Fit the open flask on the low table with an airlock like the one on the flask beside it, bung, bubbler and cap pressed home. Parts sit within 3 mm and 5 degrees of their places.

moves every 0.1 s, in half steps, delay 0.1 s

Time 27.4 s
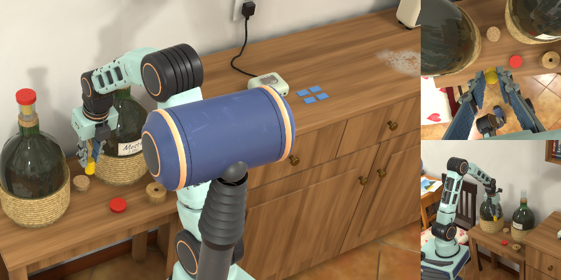C543 R460816566490599514581500559024e506694499

R520410549500508500500
R518412548500508500500
R514408548500510500500
R511408548500510500500
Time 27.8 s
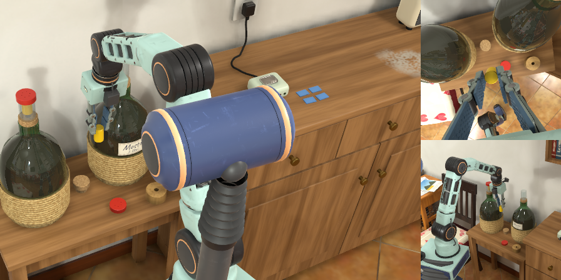C543 R465796577490599514584501553024e511691497

R509408548500508500500
R509412548500508500500
R510414550500508500500
R512416556500508500500
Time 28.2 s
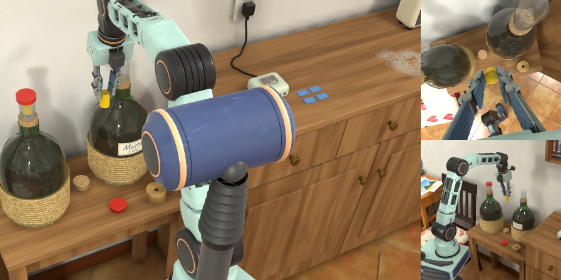C543 R467775587491599515588501548024e512691498

R513422563501508498500
R517432572501510498500
R522456579500510500500
R522480579500506500500
